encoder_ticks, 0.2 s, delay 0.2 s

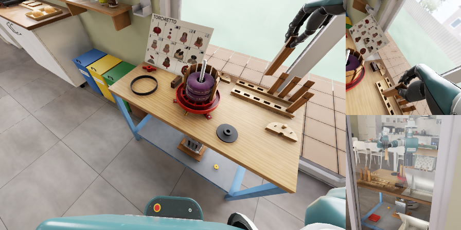R joints 69 57 -23 101 59 -100 19, 562 -339 377, 15 -6 -99, 99 2 15, 5, tips 15 37 125, 24 57 125, 6 56 126, -10 42 56, -22 42 51. Torso joints 623. Base. Camera 126 -1 574, 58 4 -81, 6 -100 0
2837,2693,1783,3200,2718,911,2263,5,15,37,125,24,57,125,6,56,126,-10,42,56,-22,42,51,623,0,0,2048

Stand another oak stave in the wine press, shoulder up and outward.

2846,2608,1757,3336,2731,879,2348,0,16,48,121,23,53,124,6,51,124,-11,43,56,-22,42,51,623,0,0,2048
